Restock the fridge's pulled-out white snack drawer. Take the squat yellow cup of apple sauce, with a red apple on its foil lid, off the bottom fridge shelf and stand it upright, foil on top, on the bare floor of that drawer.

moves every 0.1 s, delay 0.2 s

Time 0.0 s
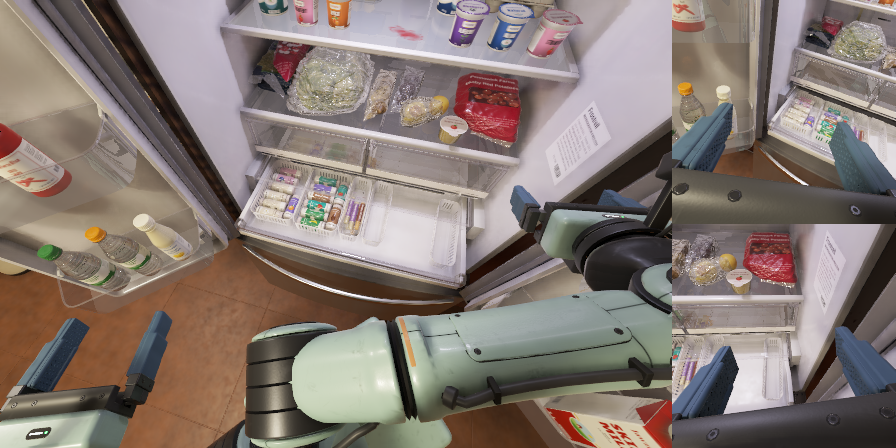C561 R579576304532549581594478475094e490571249 L429588265491529595600503509094e480591153

hold
R499503507
R497507519499500502500
R495513536498499503500
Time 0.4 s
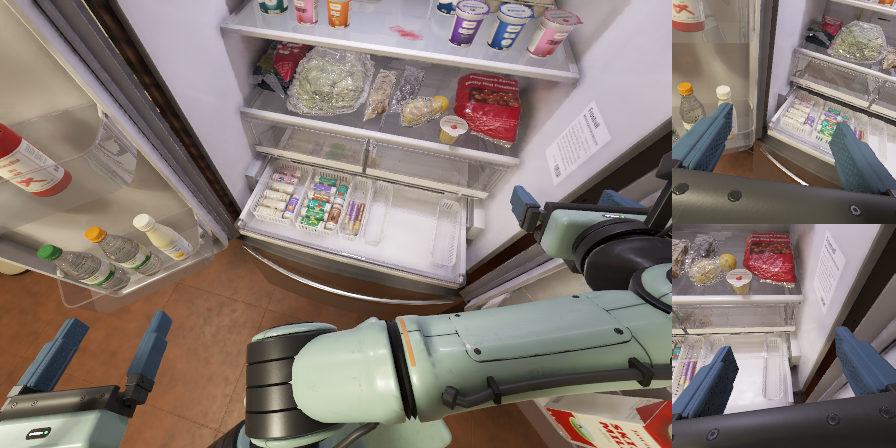C561 R579576304532549581594478475094e490571249 L429588265491529595600503509094e480591153

R494518551497499505500
R493522561497498505500
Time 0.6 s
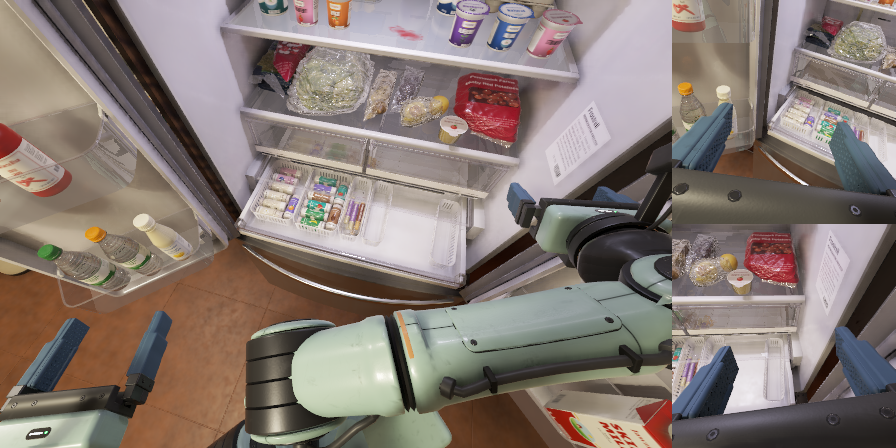C561 R578577307532550581595479476094e490571249 L429588265491529595600503509094e480591153

R494524565497499506500e508494525
R494525567498498506500e511493527
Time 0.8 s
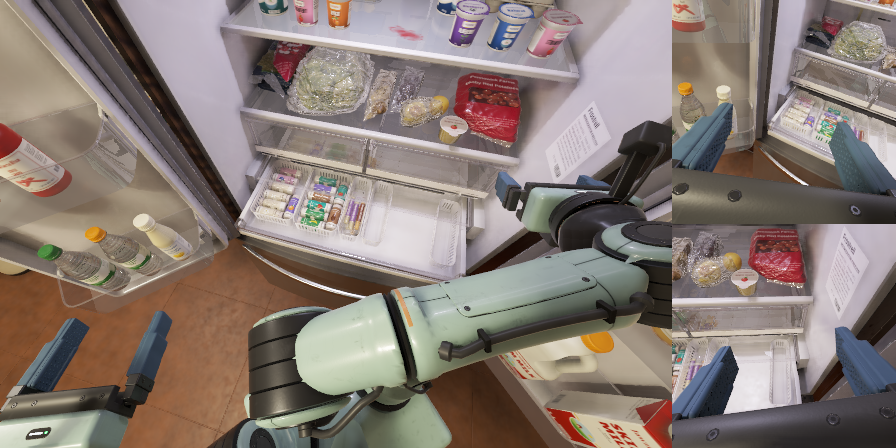C561 R578580316530552580595481477094e490570252 L429588265491529595600503509094e480591153

R496526567498499506500
R497527567498498506500
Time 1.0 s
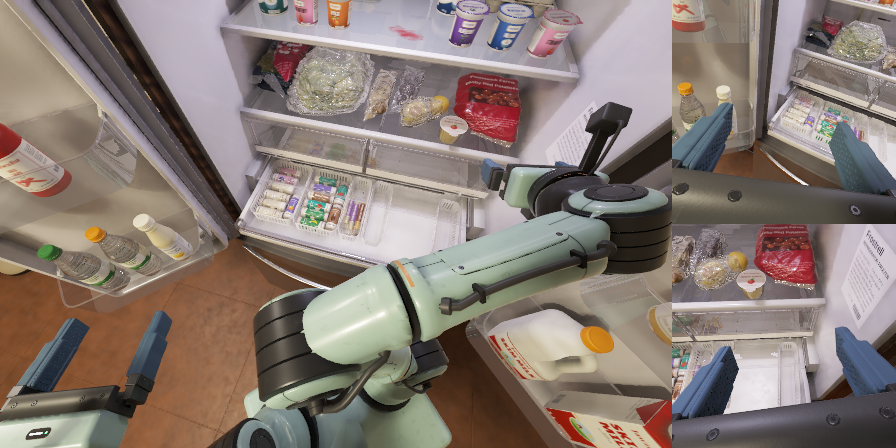C561 R577584327527555579596484478094e491569255 L429588265491529595600503509094e480591153

R498527566497498505500
R499528566497498506500e527490532
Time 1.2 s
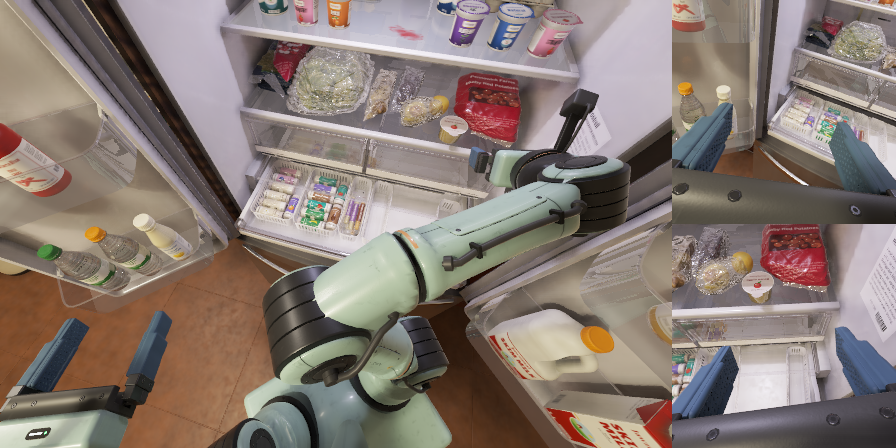C561 R576589341524557578597488479094e495567263 L429588265491529595600503509094e480591153

R500528566497498506500e531490532
R502529566497499506500e540488528
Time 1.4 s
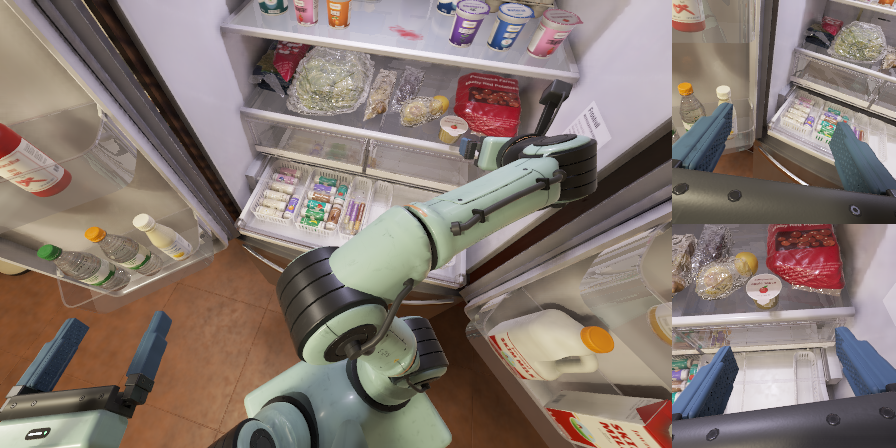C561 R576593349522559578597490480094e497566265 L429588265491529595600503509094e480591153

R504529565498499506500e551486523
R504527560498499505500e554488520
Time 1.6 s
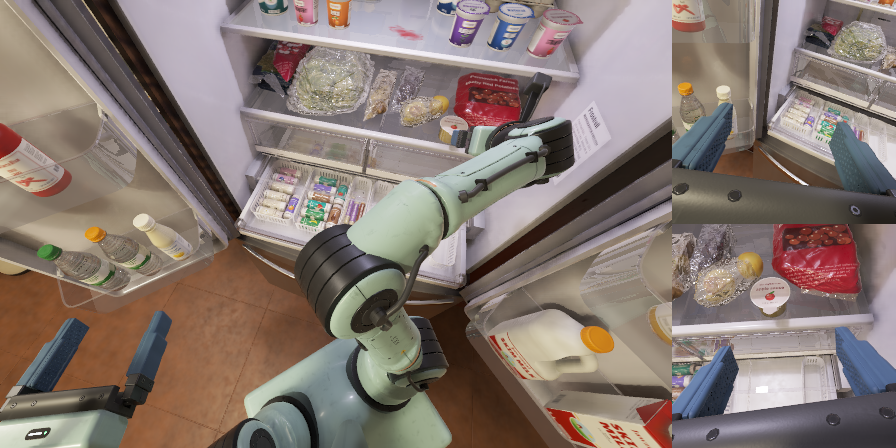C561 R576597359519562576598493481094e502564270 L429588265491529595600503509094e480591153

R505524553499498505500e553491519
R504519543499499504500e547495515
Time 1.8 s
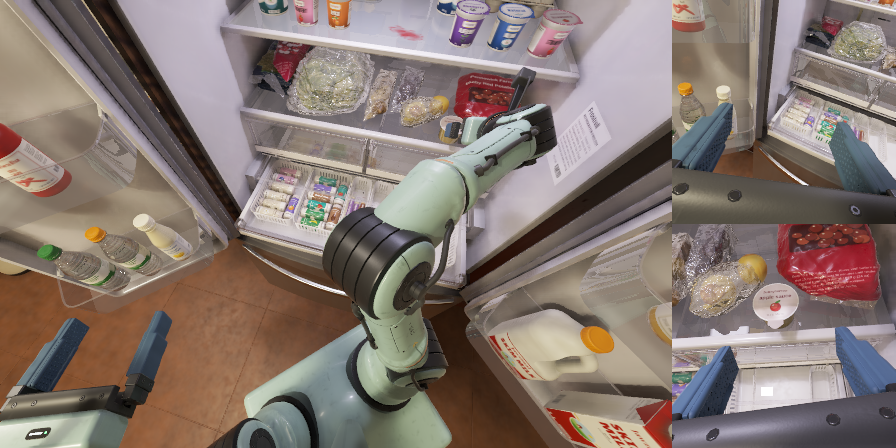C561 R577602370517564575598496482094e509562274 L429588265491529595600503509094e480591153

R504514532e540497510
R502508520e528498505
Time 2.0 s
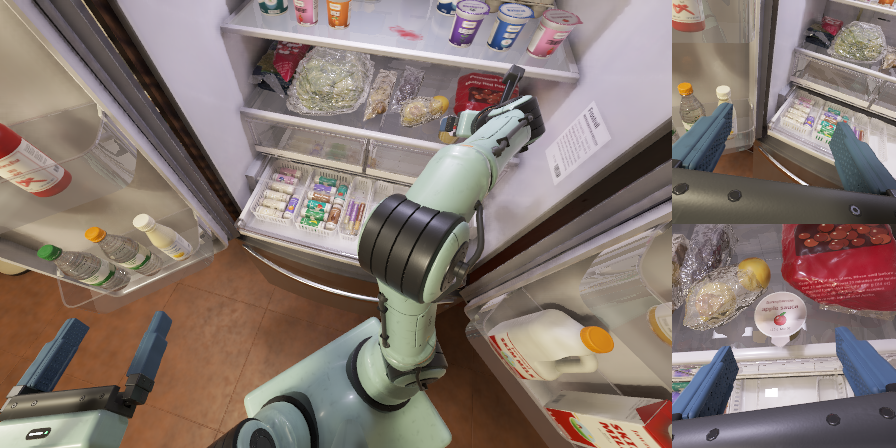C561 R577607379514565575598498483094e518560278 L429588265491529595600503509094e480591153

R501503510e516499502
R501501504500499500500e507500501
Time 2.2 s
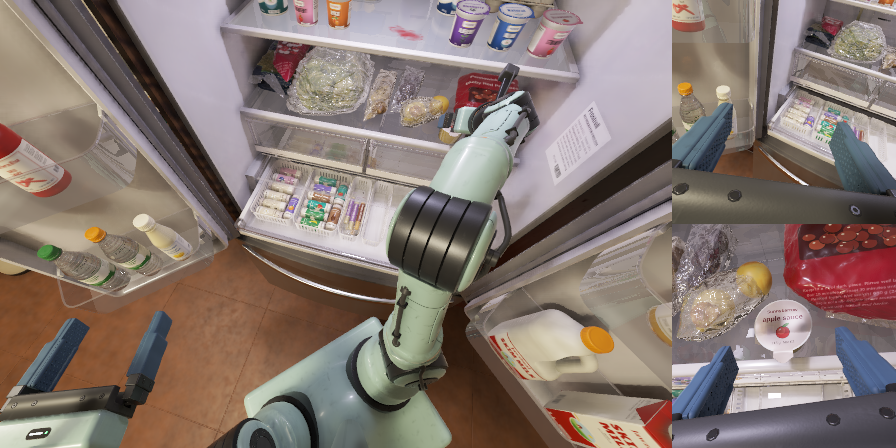C561 R578609384513566574599500483094e525560280 L429588265491529595600503509094e480591152

R500500501e502500501
Re501500501
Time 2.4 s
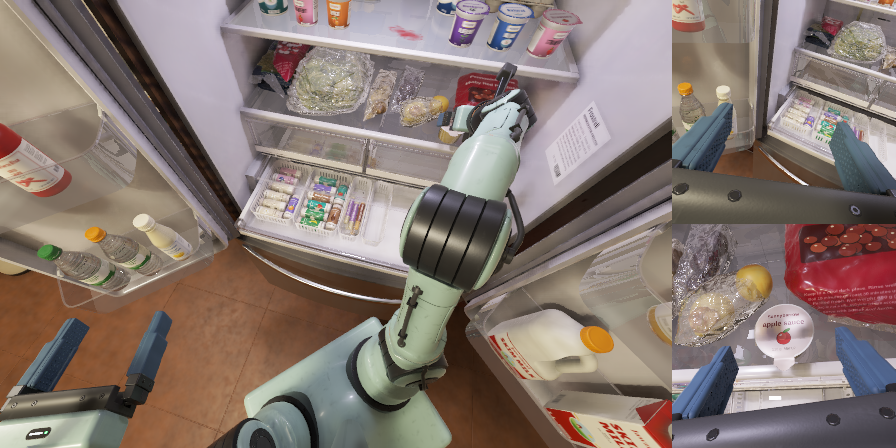C561 R578609385513565575599500483094e529560280 L429588265491529595600503509094e480591153

hold
R501501502
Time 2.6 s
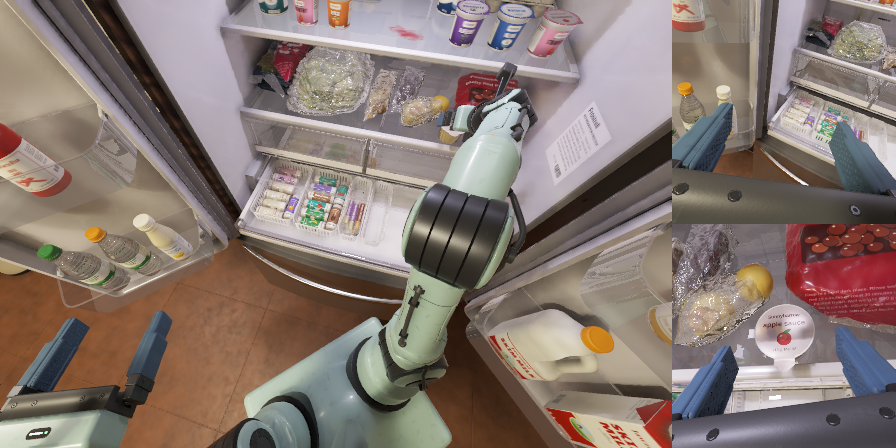C561 R578609385512566574599500484094e529560281 L429588265491529595600503509094e480591153

R501508508499501500500
R503515516e518503510
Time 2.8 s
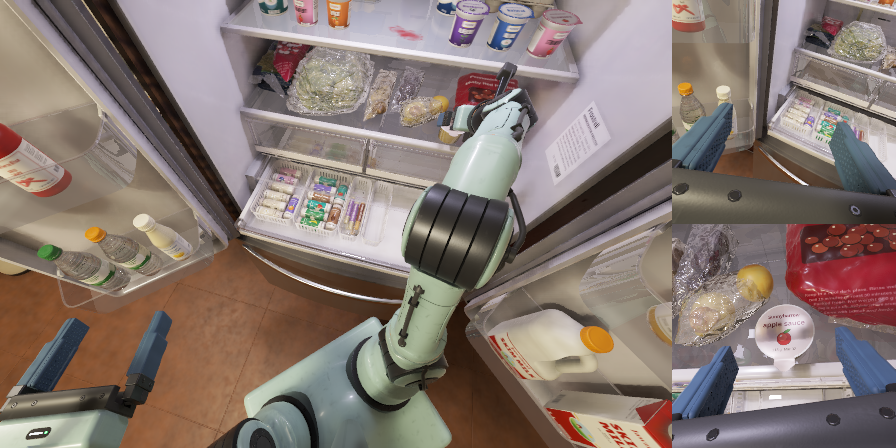C561 R578609385512566574599500484094e529560281 L429588265491529595600503509094e480591153

R504523524e531504513
R505525528499500500500e539505514
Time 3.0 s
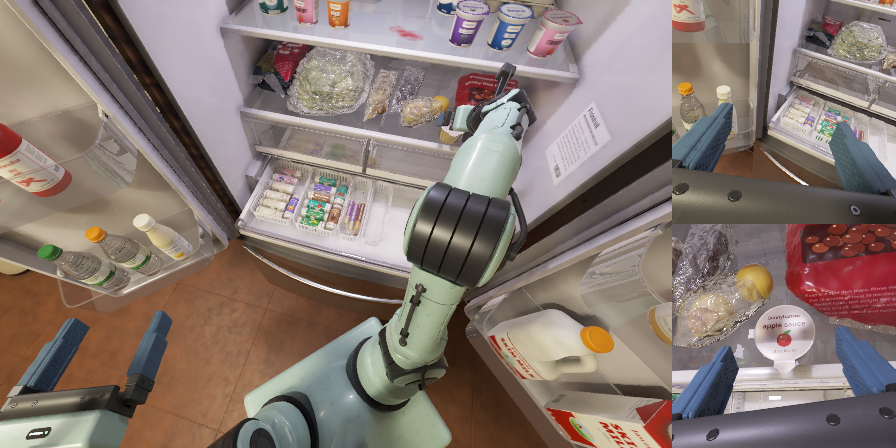C561 R578611387513566574599500483094e530560281 L429588265491529595600503509094e480591153

R504522525e535506514
R503516520
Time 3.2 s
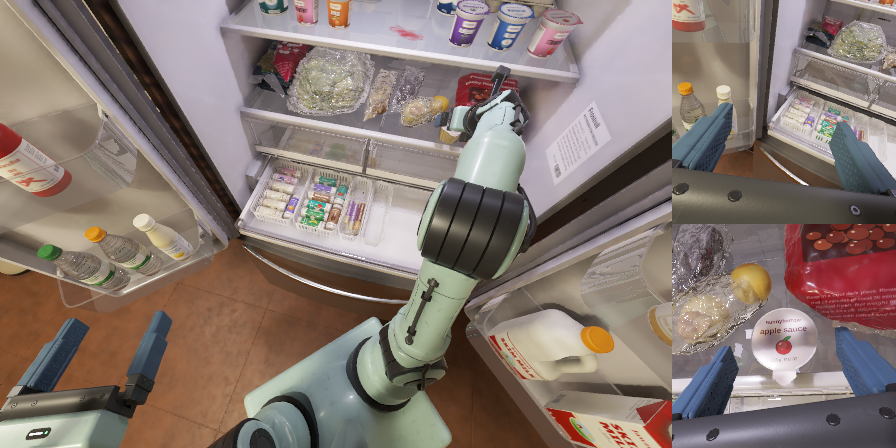C561 R579615391513567573599500483094e534560283 L429588265491529595600503509094e480591153

R502511513
R501507509
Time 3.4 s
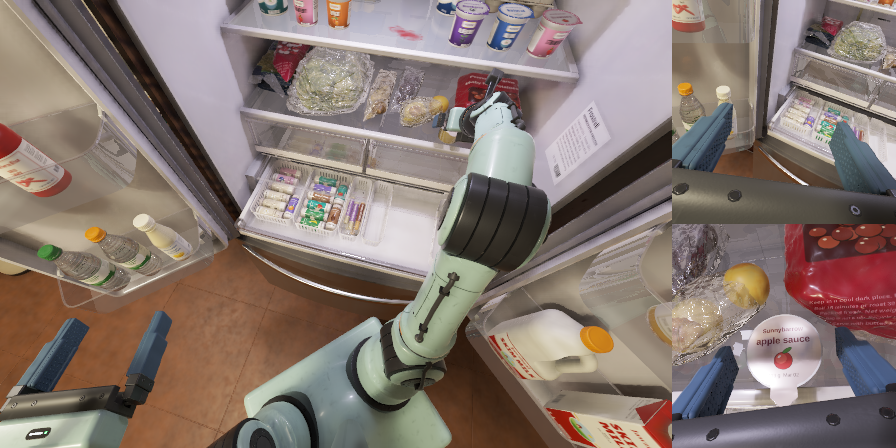C561 R580619395513567573599500483094e540561286 L429588265491529595600503509094e480591153

hold
hold
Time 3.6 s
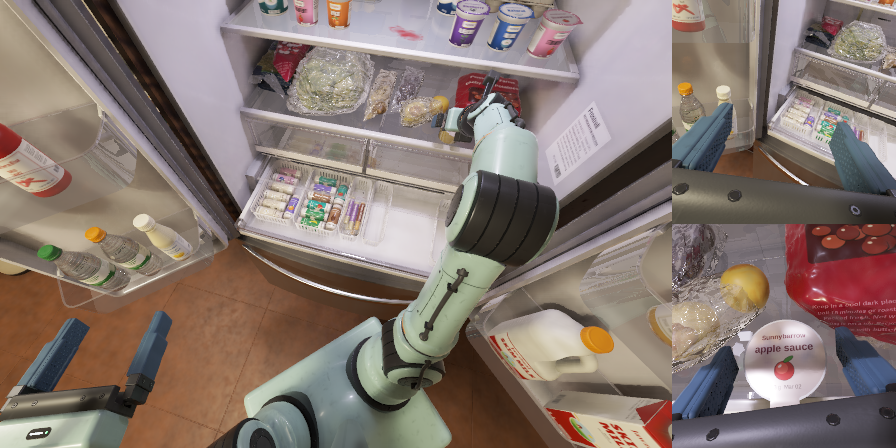C561 R580620397513567573599500483094e544562287 L429588265491529595600503509094e480591153

hold
R500500500500500500474
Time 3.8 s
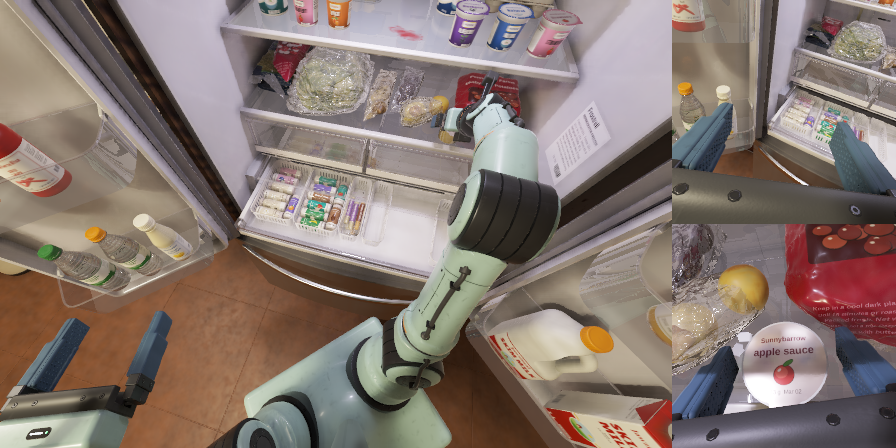C561 R580621398513567573599500483094e545563288 L429588265491529595600503509094e480591153

hold
hold
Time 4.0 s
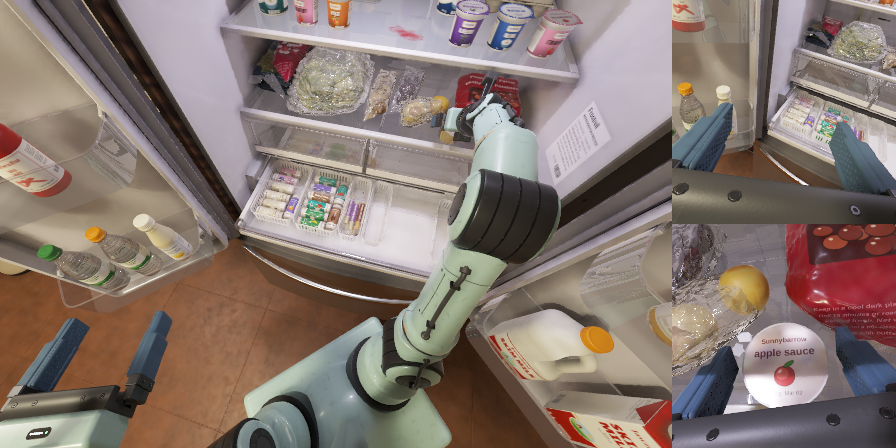C561 R580621398513567573599500483094e545563288 L429588265491529595600503509094e480591153

hold
hold
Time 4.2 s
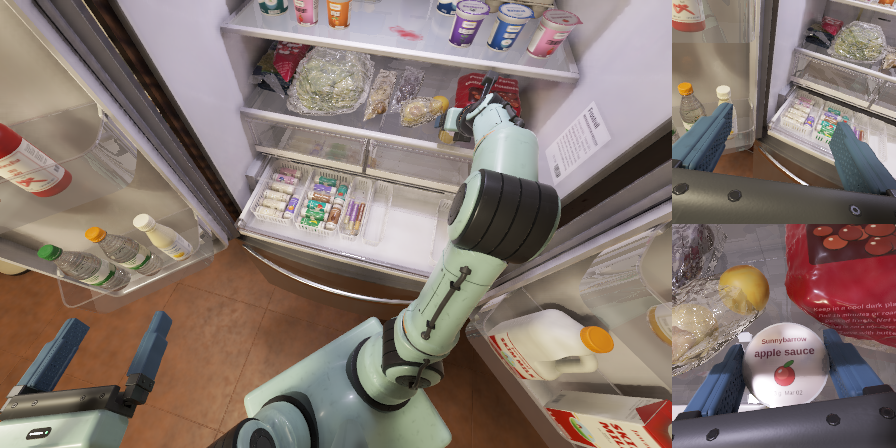C561 R580621398513567573599500483073e545563288 L429588265491529595600503509094e480591153

R501500500500500500494
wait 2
R500500500
hold
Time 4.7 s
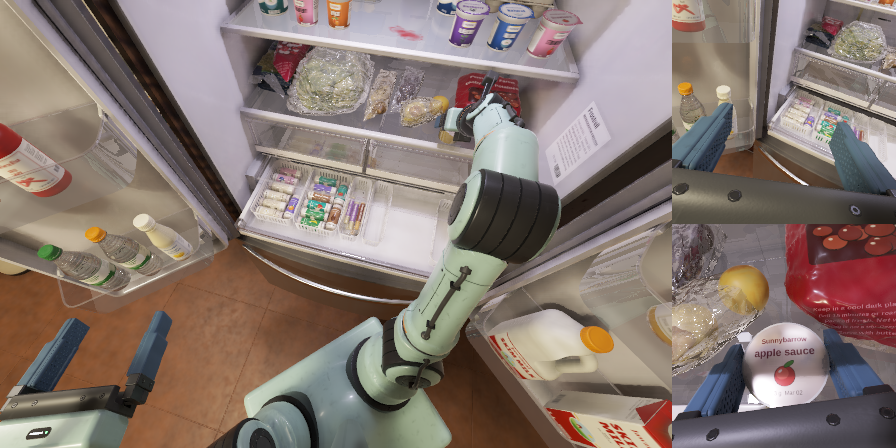C561 R580621398513567573599500483073e545563288 L429588265491529595600503509094e480591153

hold
R499497498
R498492495
R494487487500499500500
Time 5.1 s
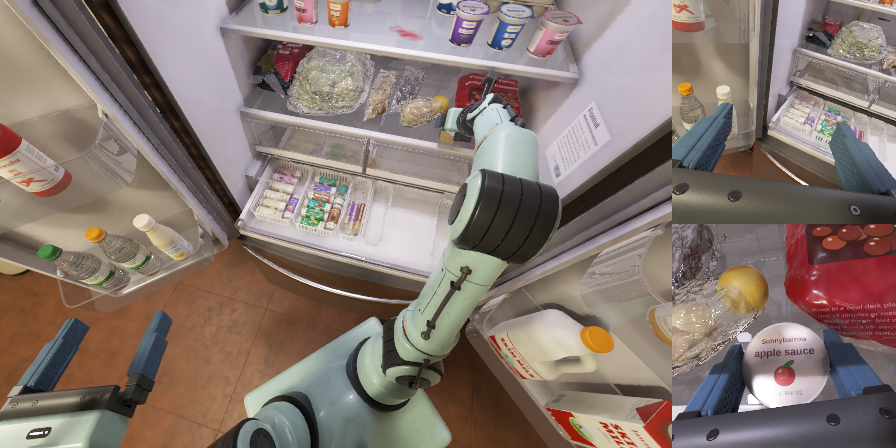C561 R580621398513567573599500483073e545563288 L429588265491529595600503509094e480591153

R490484478500497500500
R483484465500494500500
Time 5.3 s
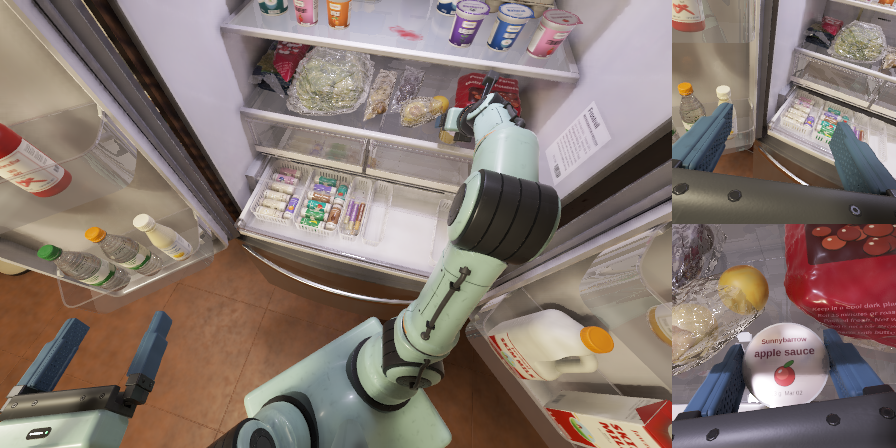C561 R580620397513567573599500483073e544563288 L429588265491529595600503509094e480591153

R479486454500492500500
R475490445500490501500
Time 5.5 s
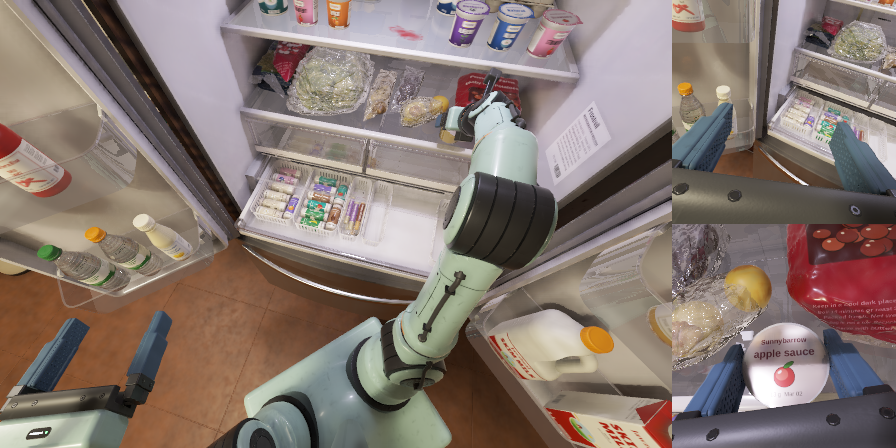C561 R579618395512567573599500484073e542561285 L429588265491529595600503509094e480591153

R473495441500489501500
R472503441500488500500
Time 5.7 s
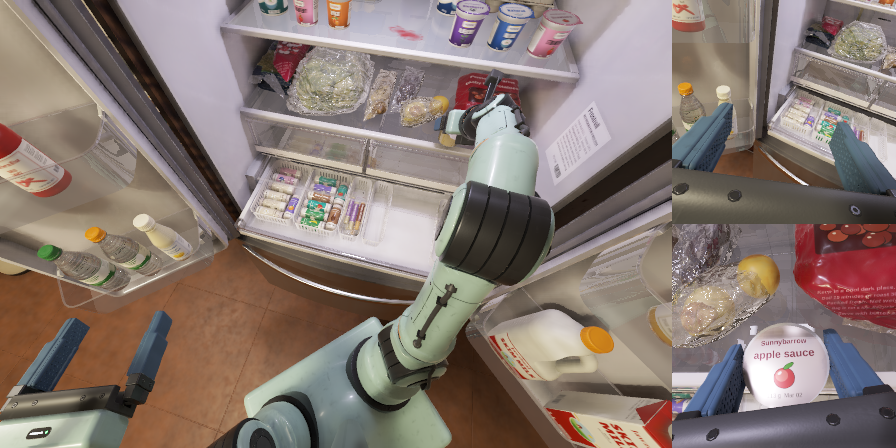C561 R576615388509567574599499488073e537559280 L429588265491529595600503509094e480591153

R472512443500486500500
R474523448499484500500e491498463
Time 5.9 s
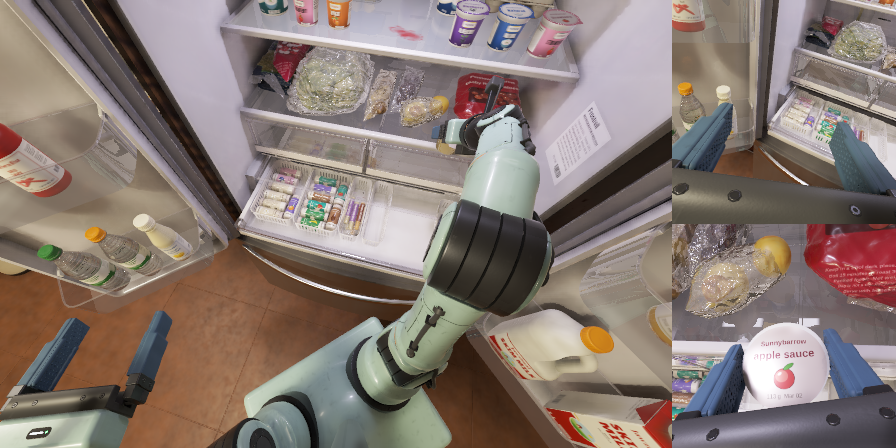C561 R571614379505567574600500494073e532558272 L429588265491529595600503509094e480591153

R476534454499482500500e502499471
R480540463499482500500
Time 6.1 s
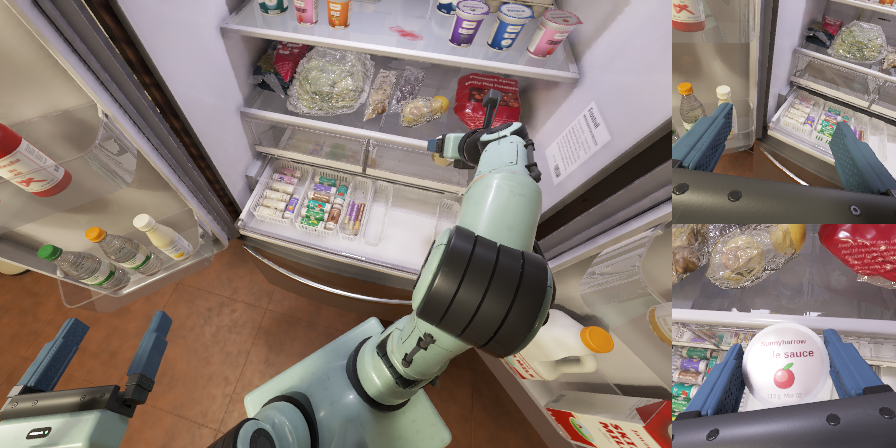C561 R567615369500566575600500501073e529557264 L429588265491529595600503509094e480591153

R483542472500484500500
R487536480500487500500
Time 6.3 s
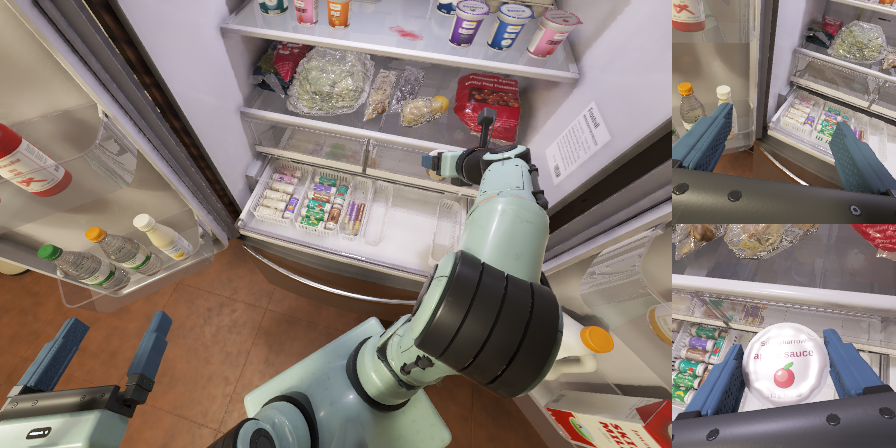C561 R563619361492567574599500510073e528557259 L429588265491529595600503509094e480591153

R491530487500490500500
R495520492499493500500
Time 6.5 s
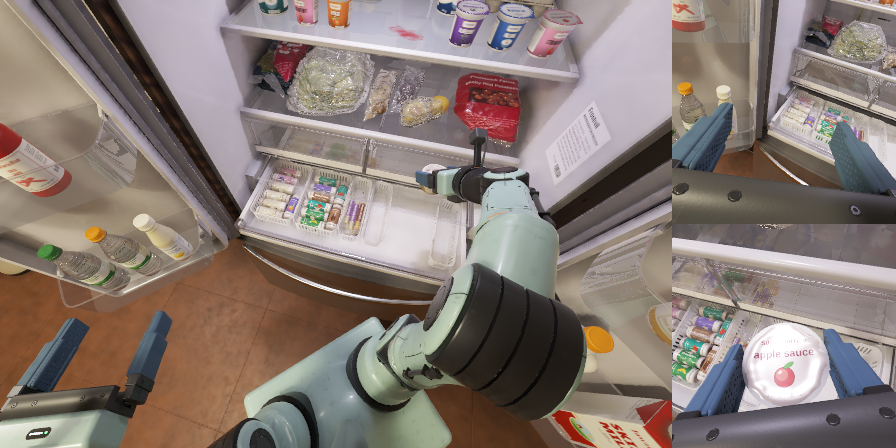C561 R560626356485567573598500520073e531556256 L429588265491529595600503509094e480591153

hold
hold
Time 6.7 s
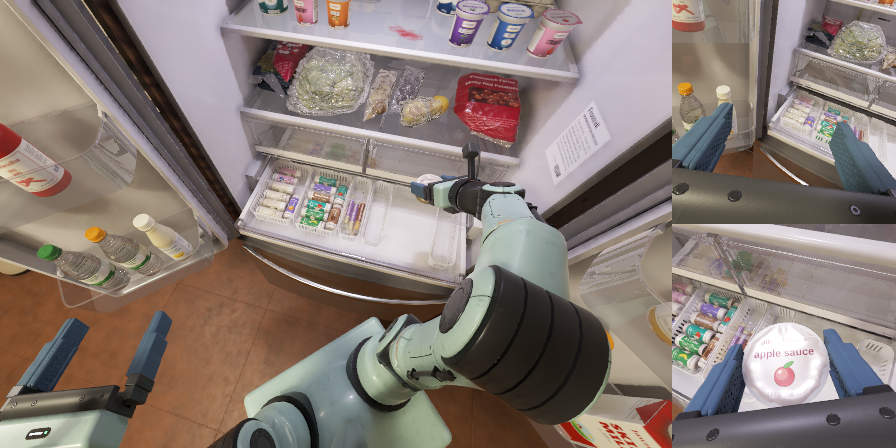C561 R558633353480567572596500527073e535556257 L429588265491529595600503509094e480591153

hold
R500500500
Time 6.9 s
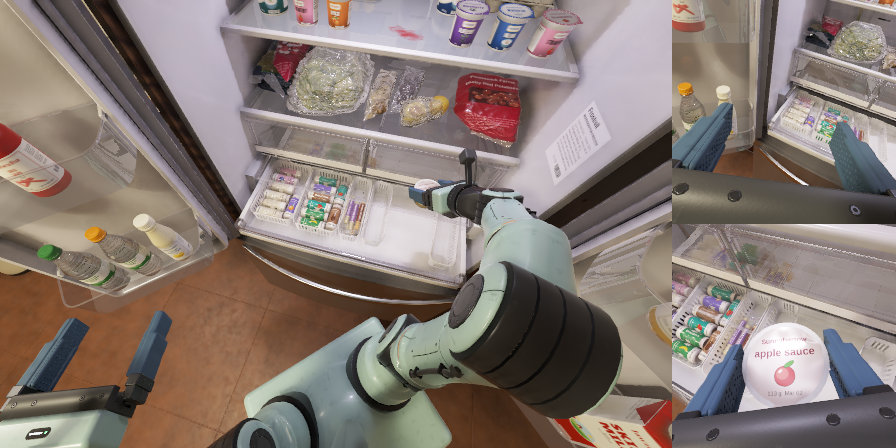C561 R557634352478567571596500529073e536556257 L429588265491529595600503509094e480591153

hold
R500503500
R500514500
R500528500
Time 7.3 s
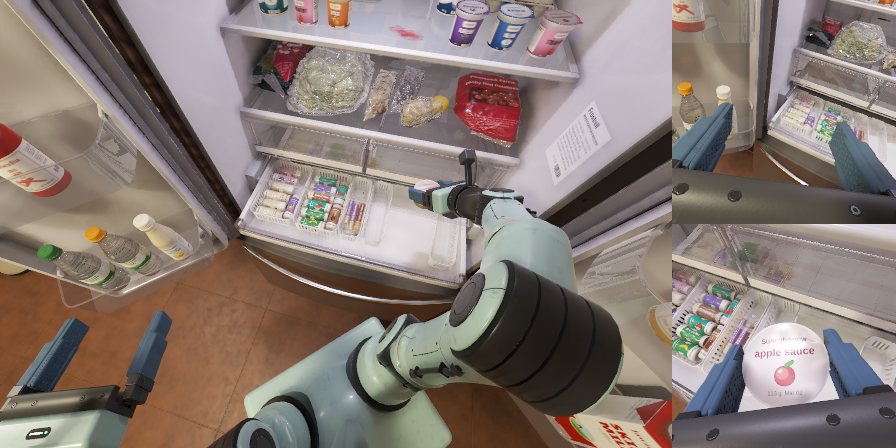C561 R557635352478567571596500530073e536556257 L429588265491529595600503509094e480591153

R500547500
R500560500
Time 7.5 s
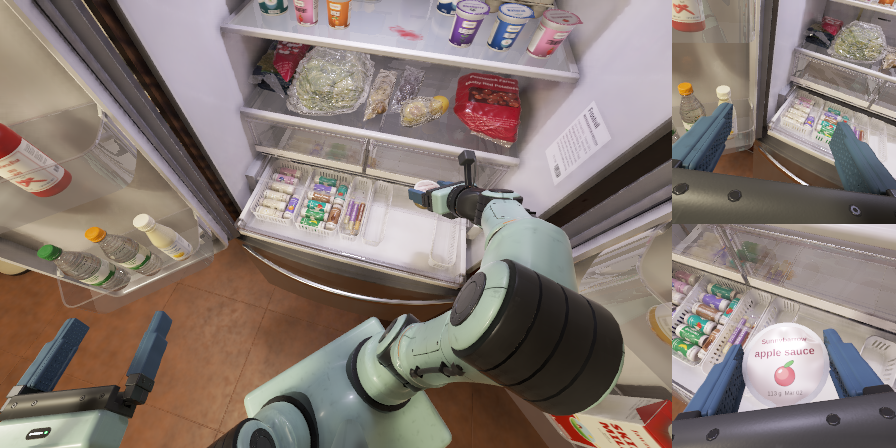C561 R557636352478567571595500530073e537556258 L429588265491529595600503509094e480591153

R500570499500500500500
R500573499
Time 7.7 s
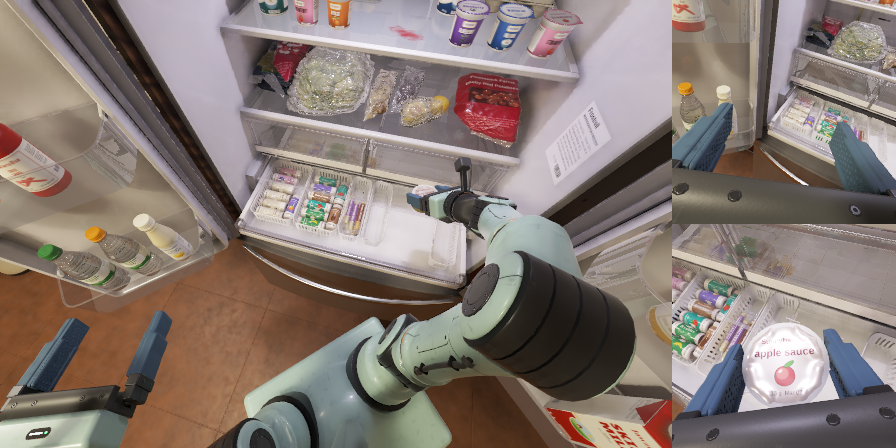C561 R557642353478567571595500530073e541556260 L429588265491529595600503509094e480591153

R500573499
R500571499
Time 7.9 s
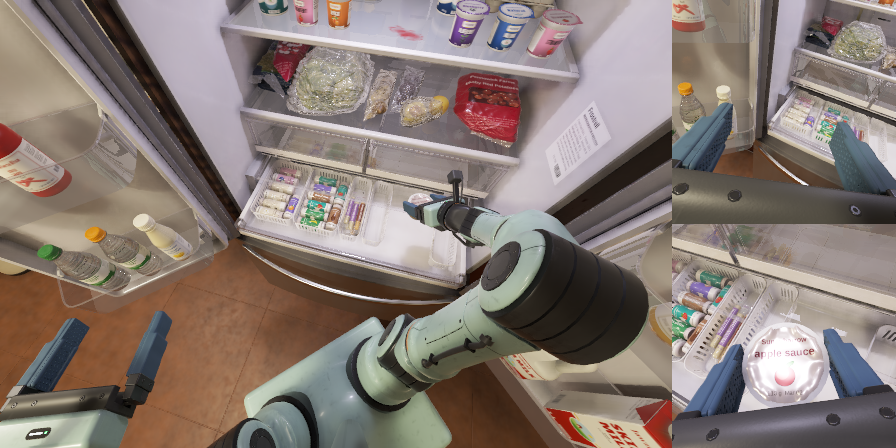C561 R557656353477567571595501530073e551559272 L429588265491529595600503509094e480591153

R501565499
R501557499
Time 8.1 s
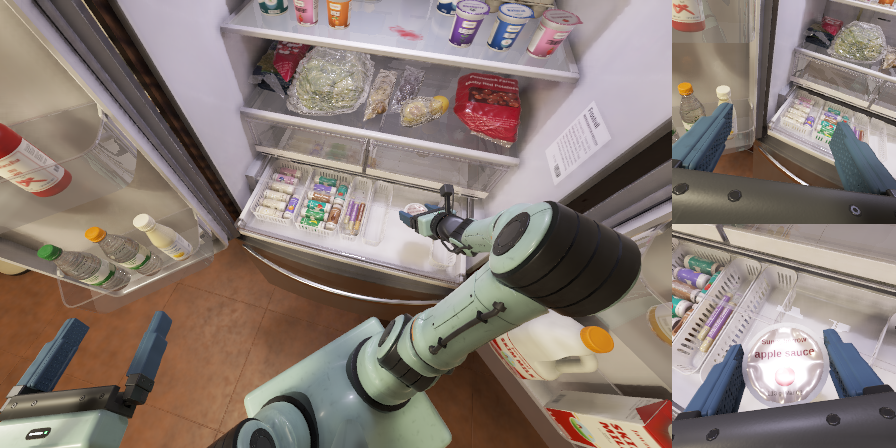C561 R557665353477567571595501530073e555561277 L429588265491529595600503509094e480591153

R501545499e529533539
R500535499e523529529
